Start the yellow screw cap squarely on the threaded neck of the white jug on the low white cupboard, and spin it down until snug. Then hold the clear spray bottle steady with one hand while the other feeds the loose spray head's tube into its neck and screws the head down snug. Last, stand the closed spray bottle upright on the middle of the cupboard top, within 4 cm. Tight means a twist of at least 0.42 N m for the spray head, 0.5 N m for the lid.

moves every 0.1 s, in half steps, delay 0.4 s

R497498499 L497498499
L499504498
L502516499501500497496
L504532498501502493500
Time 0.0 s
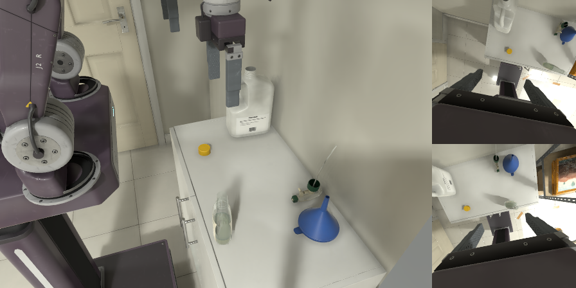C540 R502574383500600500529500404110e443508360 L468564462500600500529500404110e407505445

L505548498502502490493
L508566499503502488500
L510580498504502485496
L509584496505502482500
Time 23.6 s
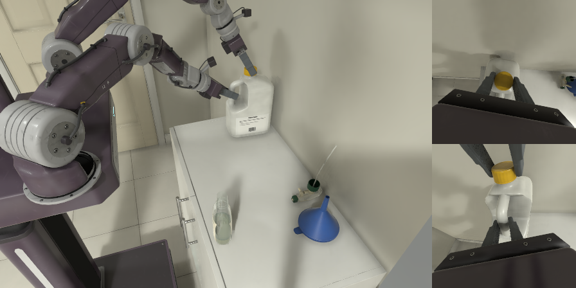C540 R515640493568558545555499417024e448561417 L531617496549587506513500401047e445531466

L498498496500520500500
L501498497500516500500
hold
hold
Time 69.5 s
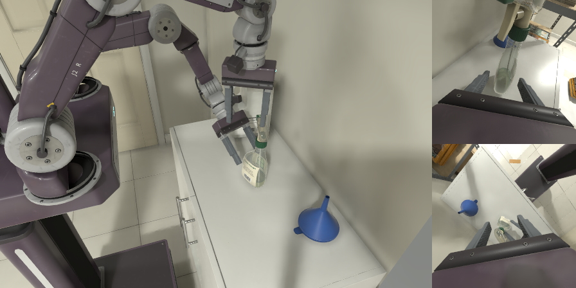C540 R516603395499600500403499523070e460519370 L523660427546564438419500441076e462563460

L446454520
L459468512
L476480504
hold
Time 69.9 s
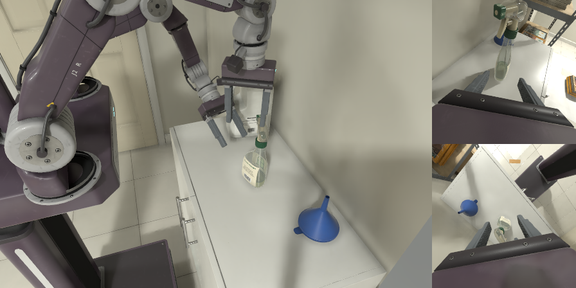C540 R516603395499600500403499523070e460519370 L511650438546564438420501441076e456551468

hold
L497500499
hold
hold
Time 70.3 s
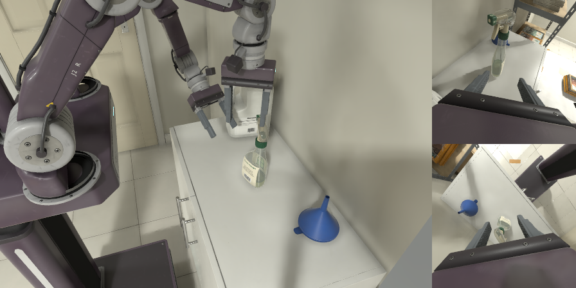C540 R516603395499600500403499523070e461519370 L504644440546564438419500441076e450542471

hold
L498498496
hold
hold
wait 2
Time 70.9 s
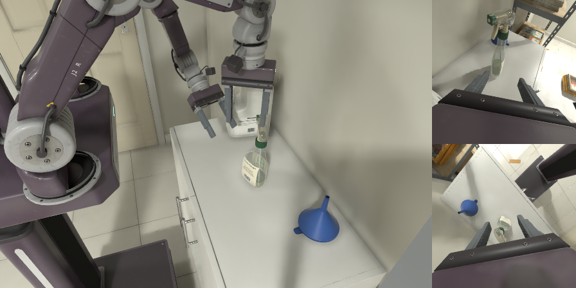C540 R516603395499600500403499523070e460519370 L504644440545564438419500441076e450542471

hold
hold
hold
hold
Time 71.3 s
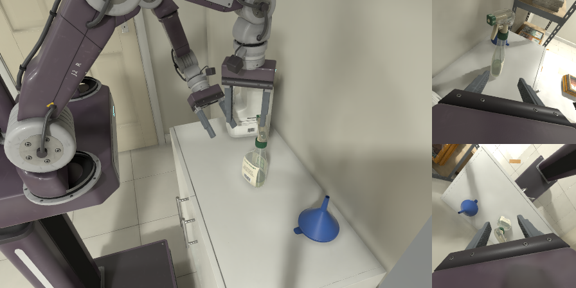C540 R516603395499600500403499523070e460519370 L504644440545564438419500441076e450542471

hold
hold
hold
hold
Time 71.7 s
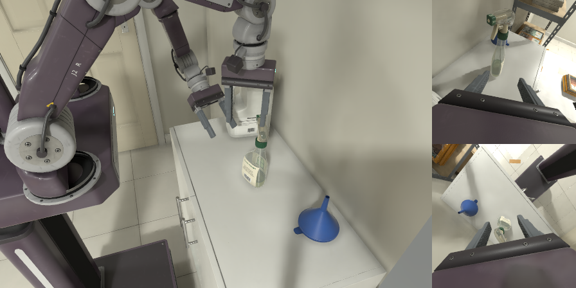C540 R516603395499600500403499523070e460519370 L504644440545564438419500441076e450542471

hold
hold
hold
hold
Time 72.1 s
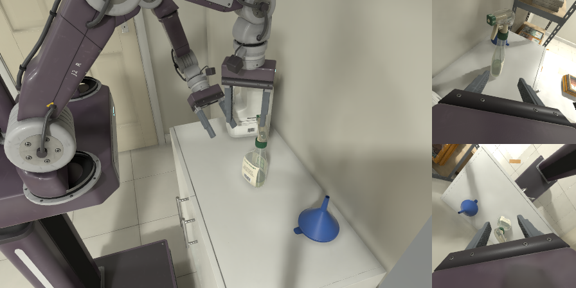C540 R516603395499600500403499523070e460519370 L504644440545564438419500441076e450542471

done
